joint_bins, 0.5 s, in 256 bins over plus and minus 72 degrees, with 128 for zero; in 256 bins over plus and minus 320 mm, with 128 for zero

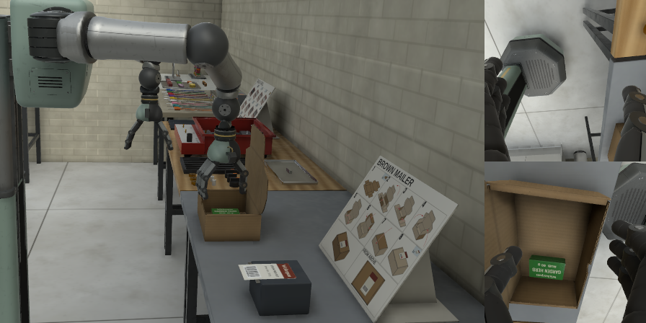R joints 92 21 -111 98 -69 -1 -24, 500 -84 934, 1 1 -100, -98 -18 -1, 99, tips 0 -59 145, 23 58 147, 0 58 147, -23 57 147. L joints 102 93 -120 132 -74 -8 -62, 305 390 953, 0 -9 -100, 98 -18 1, 126, tips 0 76 145, 23 -74 147, 0 -74 147, -23 -74 147. Torso joints 828. Base. Camera 252 -1653 1415, 18 95 -24, 98 -17 5

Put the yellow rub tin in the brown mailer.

135 167 115 155 134 120 76 202 128 128 128 128 128 128 128 128 128 128 128 128 128 128 128 128 129 128 128 255 128 128 128 128 128 128 128 128 128 128 128 128 129 128 128 128
